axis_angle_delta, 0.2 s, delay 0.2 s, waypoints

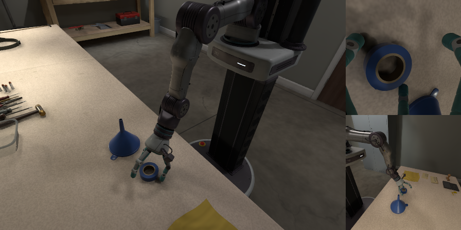R 551 104 770, 56 12 -82, 58 -76 29, 97, tips 0 -56 123, 48 28 123, -48 28 123. Camera 735 445 1304, -50 -60 -62, -79 61 4

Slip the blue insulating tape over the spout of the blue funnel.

position: 0.0 0.0 0.0; rotation: 0.21 -0.33 0.92 1.0; gripper: 7.6; thumb: 0.0 1.6 0.0; index: 0.0 0.0 0.0; middle: 1.4 -0.8 0.0
